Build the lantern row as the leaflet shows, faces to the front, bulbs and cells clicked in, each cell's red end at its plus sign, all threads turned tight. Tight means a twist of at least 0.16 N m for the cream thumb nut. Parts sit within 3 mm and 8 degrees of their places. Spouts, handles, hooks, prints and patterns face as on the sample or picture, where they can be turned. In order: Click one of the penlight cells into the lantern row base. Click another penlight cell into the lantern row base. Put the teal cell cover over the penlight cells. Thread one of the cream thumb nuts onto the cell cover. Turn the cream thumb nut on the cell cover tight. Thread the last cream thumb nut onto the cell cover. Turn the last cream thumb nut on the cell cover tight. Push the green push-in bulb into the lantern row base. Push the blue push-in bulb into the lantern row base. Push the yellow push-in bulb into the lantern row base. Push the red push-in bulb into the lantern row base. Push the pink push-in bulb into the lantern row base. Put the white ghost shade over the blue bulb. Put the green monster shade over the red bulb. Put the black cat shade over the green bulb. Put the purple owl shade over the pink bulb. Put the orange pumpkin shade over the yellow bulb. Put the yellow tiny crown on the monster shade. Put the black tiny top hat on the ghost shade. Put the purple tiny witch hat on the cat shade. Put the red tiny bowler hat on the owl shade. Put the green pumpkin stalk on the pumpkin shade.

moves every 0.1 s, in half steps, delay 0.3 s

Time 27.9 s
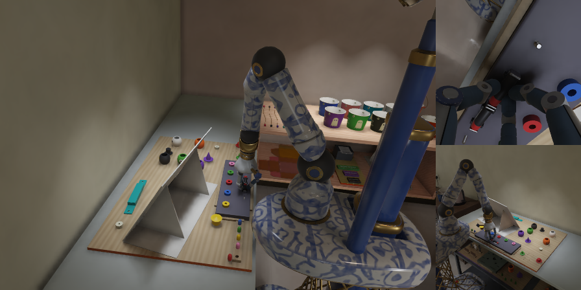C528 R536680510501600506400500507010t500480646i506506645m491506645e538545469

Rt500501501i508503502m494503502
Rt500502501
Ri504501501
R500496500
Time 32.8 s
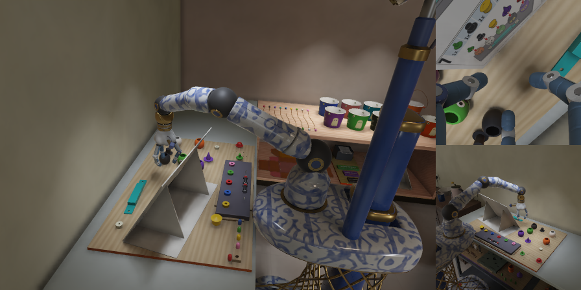C528 R450667530500600501400500507057t500464647i532518647m468518646e507579476

R436512418
R440512425
R448512435
R466520459
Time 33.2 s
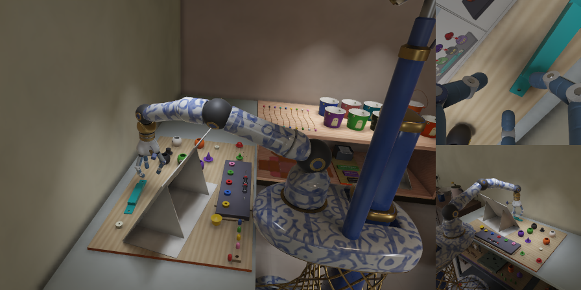C528 R434670510500600501400500506057t500464647i532518647m468518646e502589468

R486526482498498501500
R495516495
R498504499
hold
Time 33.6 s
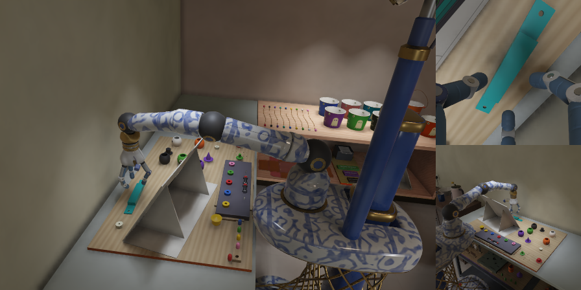C528 R425673498500600501400500506057t500464647i532518647m469518646e500596467

hold
hold
R501516502
R501534502502500501500
R499542502
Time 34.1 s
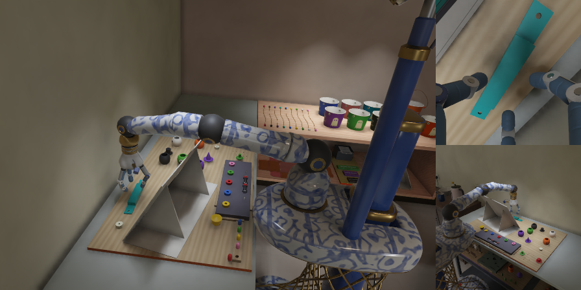C528 R425675497499600500400499506057t500464647i532518647m469518646e500598468

R500540500
R499530502
R502520501
hold
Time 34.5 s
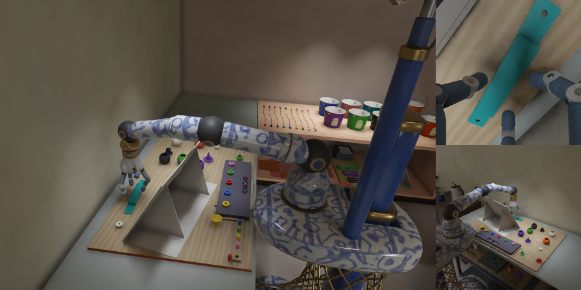C528 R425682498499600501400499506057t500464647i532518647m469518646e499602468

R500502500
hold
Rt500505500i496498500m504498500
hold
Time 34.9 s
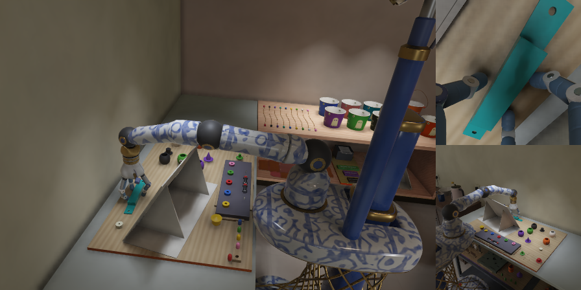C528 R425686498499600501400499506057t500464647i532518647m469518646e499603468

Rt500505500i496498500m504498500
Rt500505500i496498500m504498500
Rt500505500i496498500m504498500
Rt500501500i498499500m501499500
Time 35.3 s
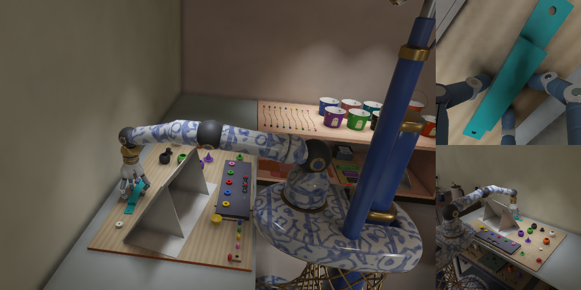C528 R425686498499600501400499506048t500469647i528516647m472516646e499603468

Rt500503499i496497499m504497499
Rt500506498i492495497m508495497
Rt500509497i490494496m511493496
Rm508494496
Rt500511496i491493496m507494497
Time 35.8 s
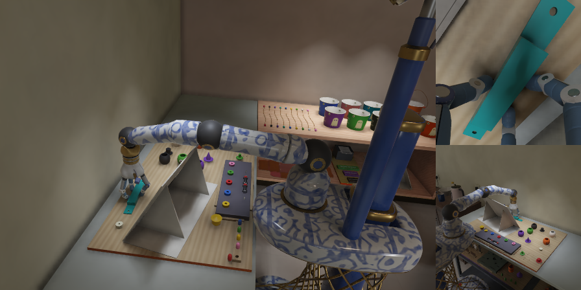C528 R425686498499600501400499506042t500471647i525515647m475515647e499603468

Ri493493497
hold
Rt500510497m506494498
hold
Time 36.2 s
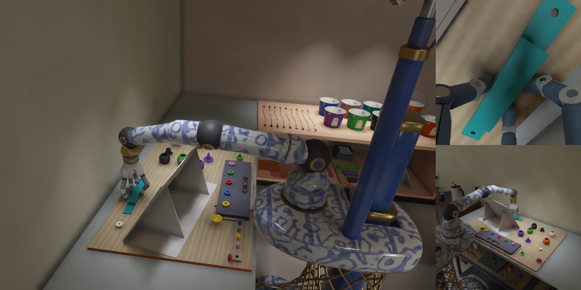C528 R425686498499600501400499506038t500472646i522514645m478514645e499603468

R502488501i494492498
R504470501
R515448504
R537432508i494492497m505493498e514422471
R557422512e525404463
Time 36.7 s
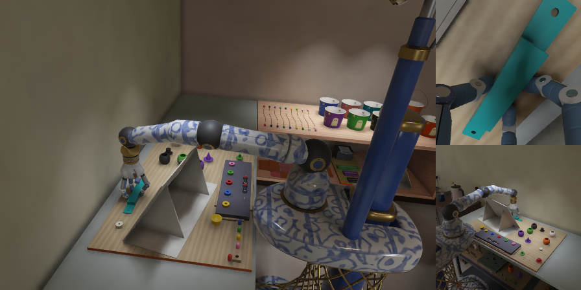C528 R425684498499600501400499506037t500472647i522514646m478514646e499601468

R567416515501502498500e532404467
R568414517e538410475
R570414518e543416481
R572414518501502498500e548420484
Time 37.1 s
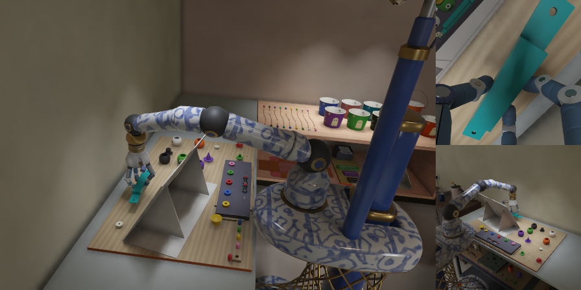C528 R432672500498600501400498506038t500472647i523513646m478514646e503587463

R570412518e551426489
R570412518i495491496m504492497e552432492
R570414518e554438494
R570414518499502498500e557442497
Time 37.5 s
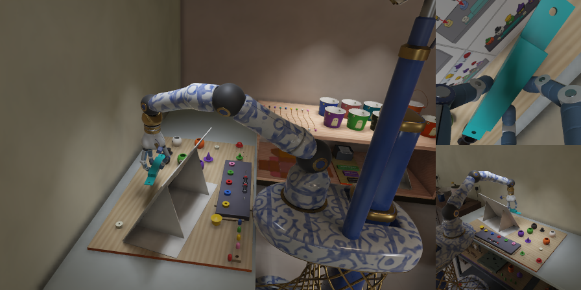C528 R449651504498600501400498507038t500472647i523513646m478514646e515563458

R570414518
R572414518
R574416519501502498500i496492498m503493498
R579422516
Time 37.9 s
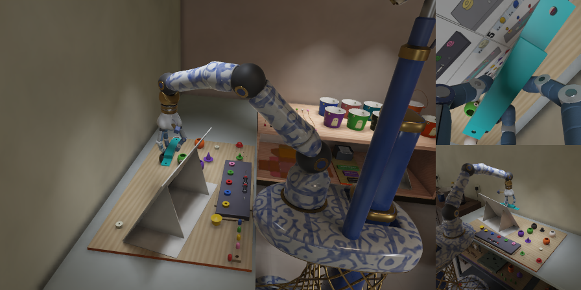C528 R462635507498600501400498508037t500471647i523513645m478513646e525553457

R585430514
R593450509e582458502
R598482505501502496500
R597520502
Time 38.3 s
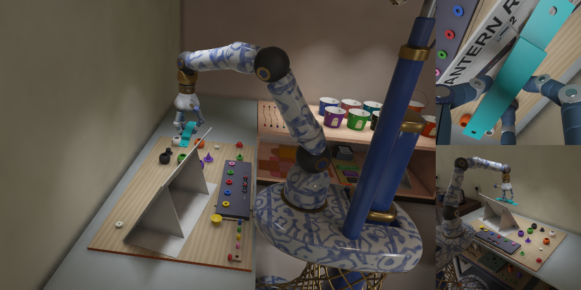C528 R480615511498600501400498509038t500471647i523513646m478513646e545539458

R590552505501502498500
R577574505
R569584507
R562590507501502498500
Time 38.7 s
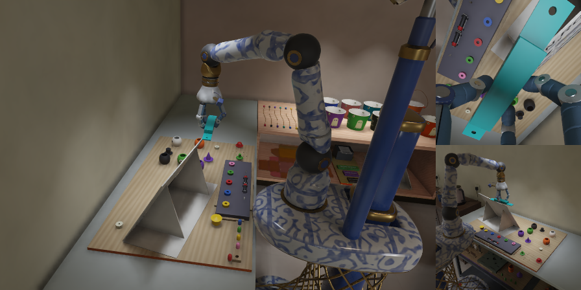C528 R499613512499600501401499510038t500471647i523513646m478513646e560533460

R560590509
R558590508
R558592508500502500500
R556592509
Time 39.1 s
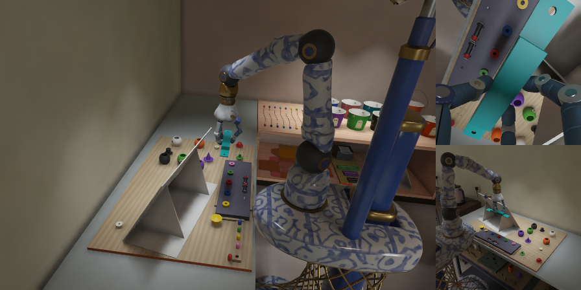C528 R516634514499600501401499511038t500471647i523513646m478513646e566531464

R556592509
R552590508
R544584506
R530572504500502500500
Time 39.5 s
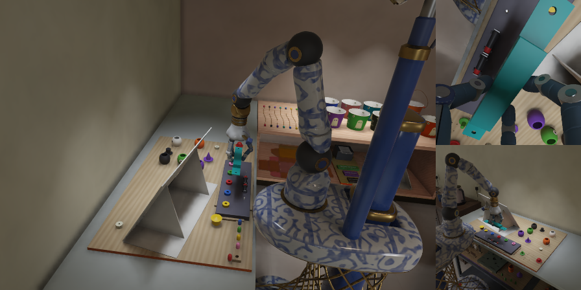C528 R528654516499600501401499512038t500471647i523513646m478513646e555535466

R514552502e463524535
R502530501
R500512500t500512495m502493498
R500502500
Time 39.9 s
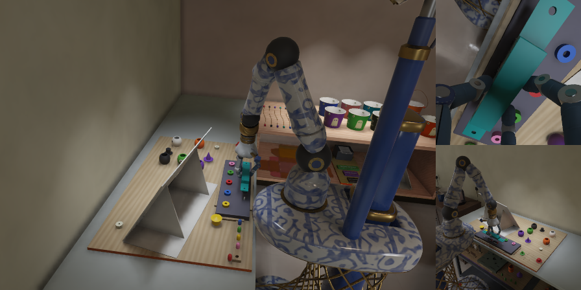C528 R537672518500600501401500513038t500471647i523513646m478513646e544540475

hold
hold
hold
R500508500501498498500
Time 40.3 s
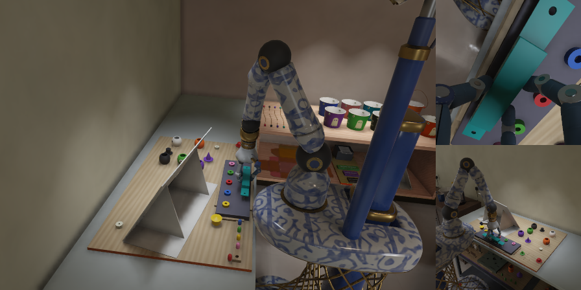C528 R537674518500600501401500513038t500471647i523513646m478513646e543541476

R500516500
R498518499
R500516500
R500512500
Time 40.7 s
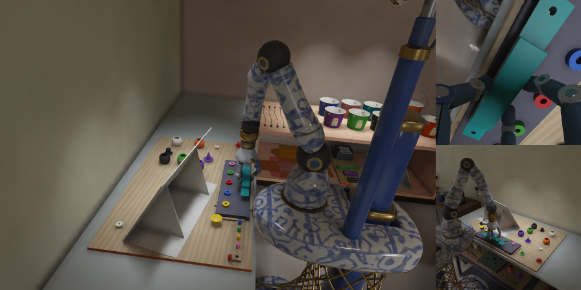C528 R537676518500600501401500512038t500471646i523513646m478513646e542542477

R500512500
R500512500
R500510500
hold
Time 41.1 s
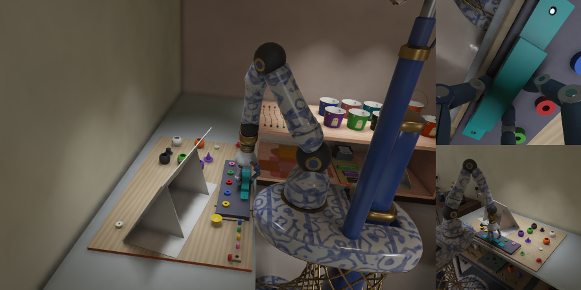C528 R537679518501600501401500512038t500471646i523513646m478513646e540544480

hold
R500500500
hold
Rt500509497i496494498m502495499
Rt500503499i499498499m501498499
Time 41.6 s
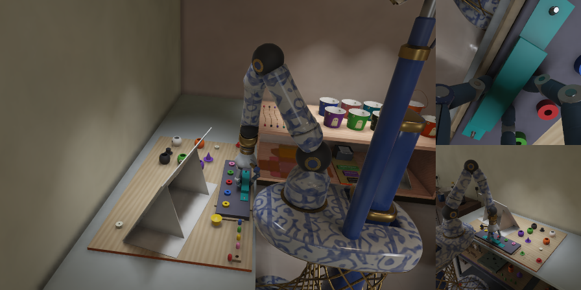C528 R537681518501600501401500512038t500471646i523513646m478513646e539545481

R500498500t500499500i501500500m499500500
Rt500499500i501500500m499501500
Rt500499500i502501500m498501500
Rt500498500i503501500m497501500
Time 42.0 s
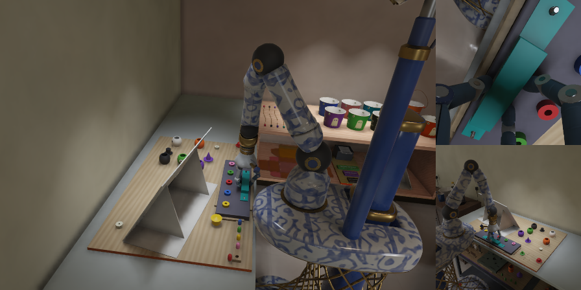C528 R537681518501600501401500512040t500470647i523513646m477513646e539545481

Rt500496500i505503500m495502500
Rm495503501
Rt500499500i503502501m496502501
R500496500
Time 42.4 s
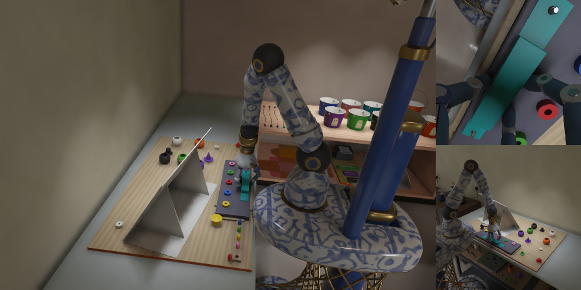C528 R537681518501600501401500512046t500467647i526515646m474515646e539544481

R500484500i501501500
R500470500m499501500
R500466500
R500470500499500502500
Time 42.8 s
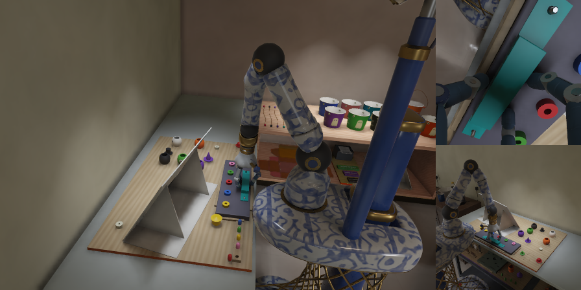C528 R537679518500600501401500512052t500465647i529517647m471517647e540544480

R500482500
hold
hold
hold
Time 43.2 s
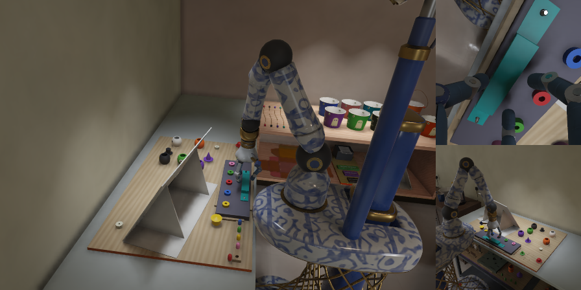C528 R536673518499600501401499512053t500466647i530517646m470517647e544541476

B500504500
B500513500
R501500498 B500524500
B501531500
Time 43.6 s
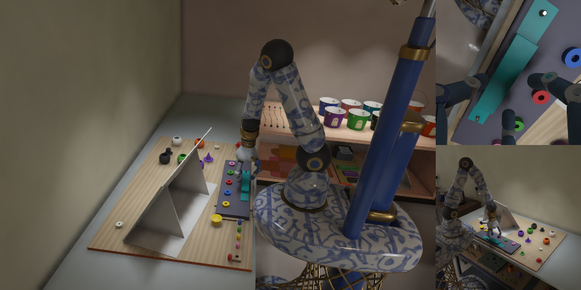C528 R537673517499600501401499512053t500466647i530517646m470518647e544540475

B501528500
B500517500
hold
hold
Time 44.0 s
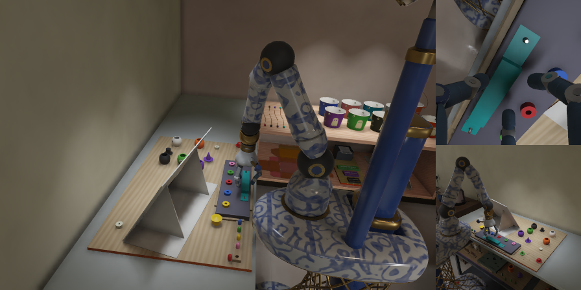C528 R535673505500600501401499512053t500466647i530517646m470518647e542540464

hold
hold
hold
hold
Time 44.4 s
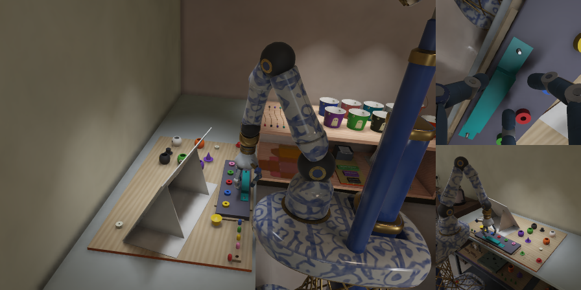C528 R535673505500600501401499512053t500466647i530517646m470518647e542540463

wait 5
R500480500
R498456499
R493432496500498500500
R482416491500496500500t500503500i498499500m502498500
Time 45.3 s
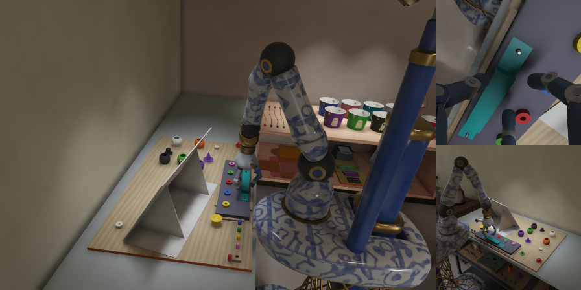C528 R535673505500600501401500512053t500466647i530517646m470518647e543540461

R468406483500492500500t500505500i493496500m504497500
R455406475501490498500t500505500i496498500m504497500
R448410469499488498500t500505500i496498500m505498500
R443412467498486499500t500505500i496498500m505498500
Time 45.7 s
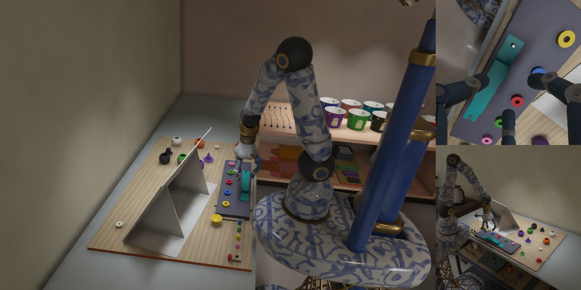C528 R532657503499600501401499510050t500467647i529517646m471517647e560533453

R439412466500486500500t500501500i499499500m501499500
R437412466500488500500t500505498i495497498m506496498
R433416465500486500500t500501500i499499500m502499500
R427422465500484500500t500502499i498499499m503499499
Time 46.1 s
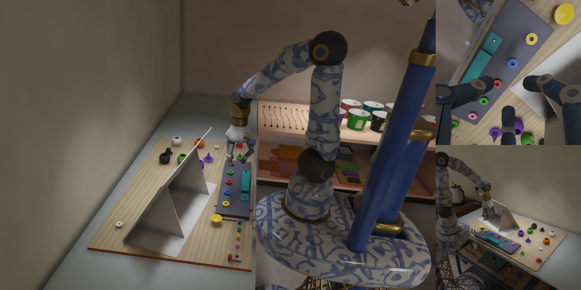C528 R521637497499600501400499501037t500474647i523514646m477514647e577530456

R418432467498484499500t500504499i495497499m505497498
R410442466498484499500t500500501i500500501m499500501
R401458468498484499500t500501500i499499500m502499500
R394476472499484502500t500497501i503502501m497502501e395524446
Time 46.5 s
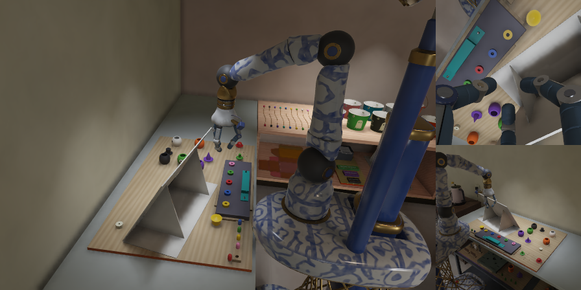C528 R506620489499600501400499490032t500476646i521512645m480512646e573530453

R390496477499486502500i502501501
R390514477499486502500
R394534477498486501500
R399548474498484501500
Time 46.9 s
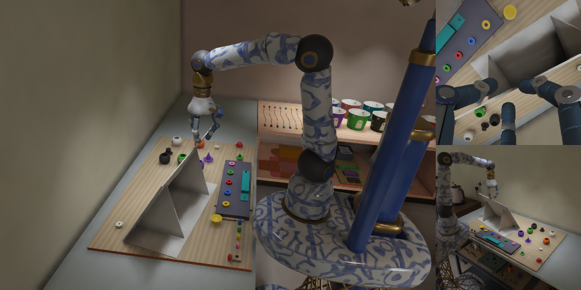C528 R485612483500600501402500479031t500476646i520512646m480512646e552535442

R409558470499484502500
R416568468499486504500
R423576464499486504500
R429582463499486502500
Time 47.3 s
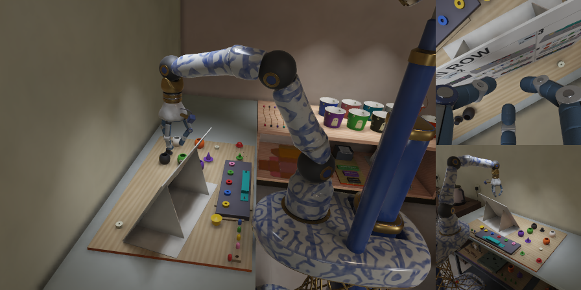C528 R463619477501600501405501469034t500475646i522512647m479513646e532546439

R436586463499486502500e445558489
R438590462499486502500e447562487
R440590460499486504500e450564492
R440590460499486504500e453566497
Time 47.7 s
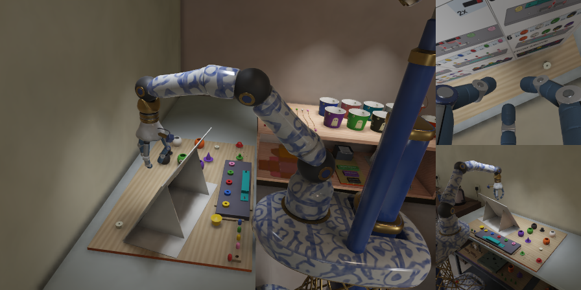C528 R447635470500600501409500459034t500475646i522512647m479513646e519558437

R440590462499486502500e452576501
R442588463498486501500e453582503
R445584466498488501500
R452576470499490502500
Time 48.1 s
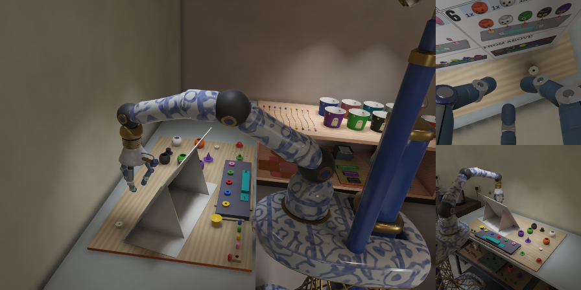C528 R435652462500600501413500451034t500475646i522512647m478513646e511569436

R470560481499492502500
R486544490
R497524497
R498508499
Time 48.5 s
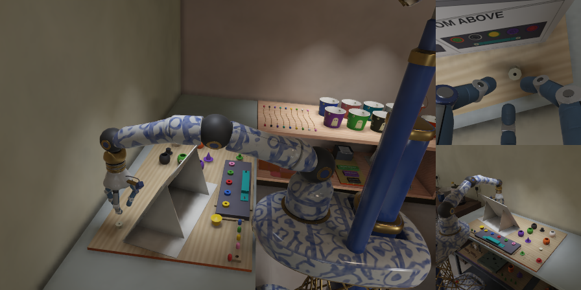C528 R423671454500600501418501443034t500475646i522512647m478513646e501590437

hold
hold
R499516502
R501534502
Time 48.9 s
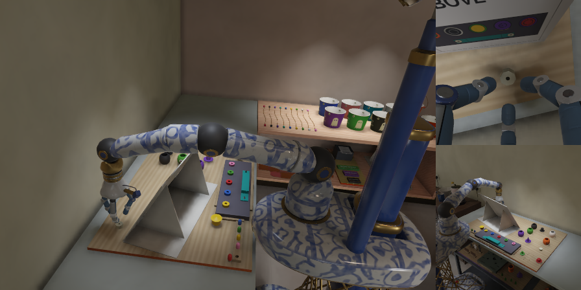C528 R422675453499600500419500442034t500475646i522512647m478513646e500592438

R501542502
R500540500499498502500
R500532500
R500518500
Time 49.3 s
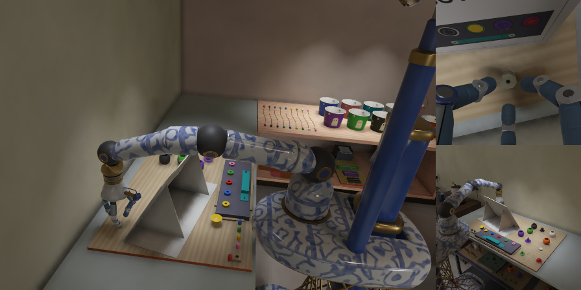C528 R422680454499600500419500442034t500475646i522512647m478513646e499595438

R500508500
hold
hold
Rt500503500i497499500m502499500
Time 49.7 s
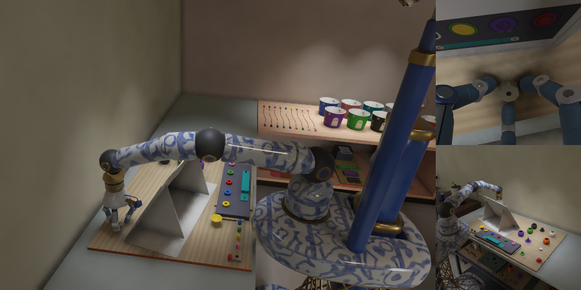C528 R422686454499600500419499441034t500475646i522512647m478513646e499597438

Rt500505500i495497500m503498500
Rt500505500m503498500
Rt500505500i495497500m504498500
Rt500505500i496498500m504498500
Rm504498500
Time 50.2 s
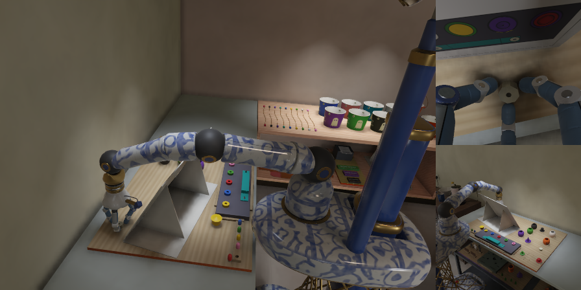C528 R422686454499600500419499441028t500479647i518511647m480511646e499597438

Rt500501499i497498498m501499499
Rt500504497i493495496m505497497
Rt500508496i489493494m509494495
Rt500509496i489493494m510494495
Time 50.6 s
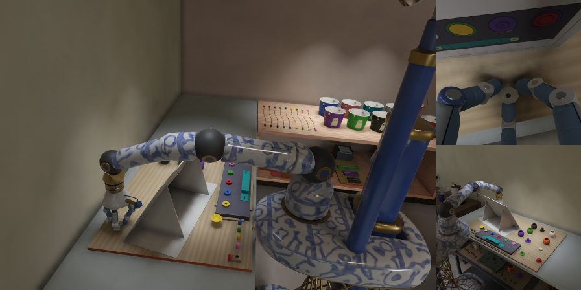C528 R422686454499600500419499441022t500482647i516510647m483510647e499597438

hold
Ri490493495
hold
hold
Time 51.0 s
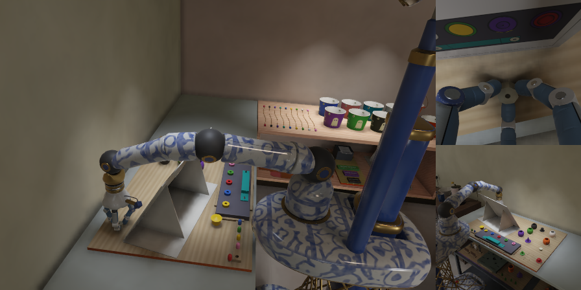C528 R422686454499600500419499441020t500482646i515509646m484509646e499597438

R501480502
R506462510
R519456536500498500500
R534460566500496500500
R541462582500496500500e515448521
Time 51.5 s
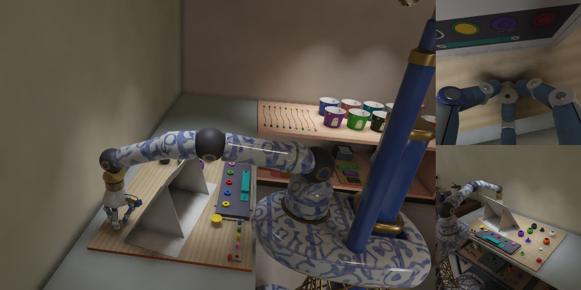C528 R423682455499600500419499441020t500482646i515509646m484509646e499594438

R545464590501496498500
R545464592501494498500
R546464594501494498500
R546464594500494500500
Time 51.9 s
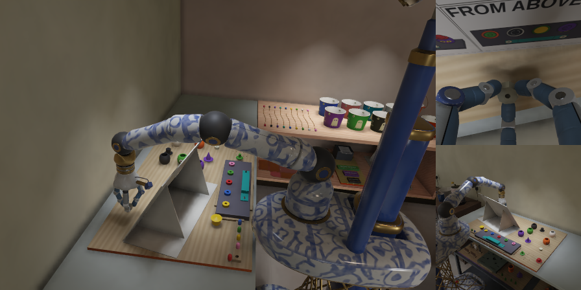C528 R431674471498600500421499439020t500482646i515509646m484509646e503583443

R545464592500494500500
R545466592
R545466592502496499500e514480539
R545464592502494499500e514484539
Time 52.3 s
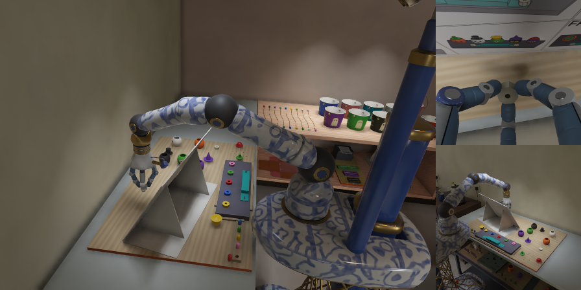C528 R440666492498600499424498435020t500482646i515509646m484509646e507574453

R545464592500494500500e516486546
R545466592500494500500
R544466593500494500500i491492495
R547466592
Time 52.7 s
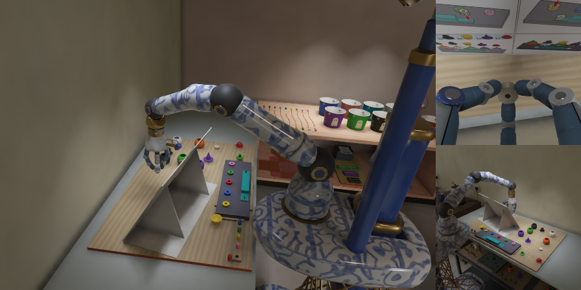C528 R450659512499600500427499432020t500482646i515509646m484509646e510570462

R549466591501496498500
R557470587501494498500
R565476580500494500500
R578482572502494501500e529482531
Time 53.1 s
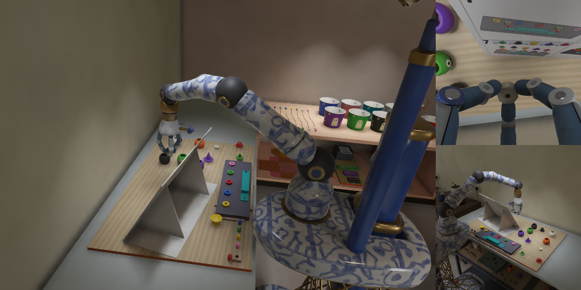C528 R460651532499600500429499430020t500482646i515508646m484509646e515568474

R590488558502494501500e529474521
R597498540500494500500e535466510
R603510525501494498500e536462504
R606520509501494498500e537460496
